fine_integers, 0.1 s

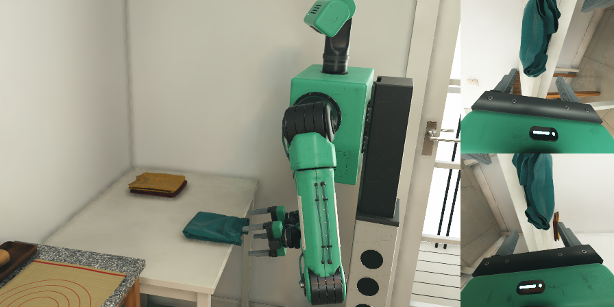R 297 -93 788, 96 11 -24, 24 3 97, 84. L 279 34 790, 96 11 -24, -24 -3 -97, 84. Base. Camera -110 1391 1586, 31 -90 -32, -94 -33 3
29732,-9331,78826,13200,14808,11610,8428,27914,3352,78972,-14504,12876,-10118,8428,0,0,0

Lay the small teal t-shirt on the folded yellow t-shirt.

30085,-9214,78862,13206,14817,11600,8428,28267,3468,79014,-14513,12885,-10111,8428,-3,10,-4
